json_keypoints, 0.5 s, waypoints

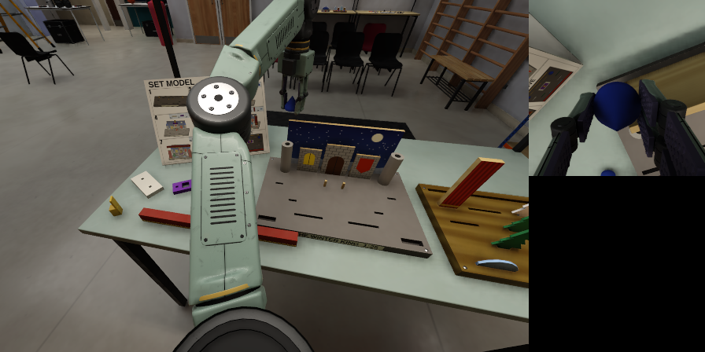R 811 -245 194, 1 -1 -100, -73 -68 0, 40. Base. Camera 236 -20 468, 71 -17 -69, -23 -97 0
{"arm": {"points": [810.1, -243.6, 313.5, 833.2, -224.2, 193.6, 789.5, -265.2, 193.5]}, "base": [0.0, 0.0, 0.000]}

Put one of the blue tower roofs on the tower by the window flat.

{"arm": {"points": [735.1, -213.0, 293.2, 752.2, -193.5, 173.4, 719.0, -231.5, 173.1]}, "base": [-0.2, 0.8, 0.000]}
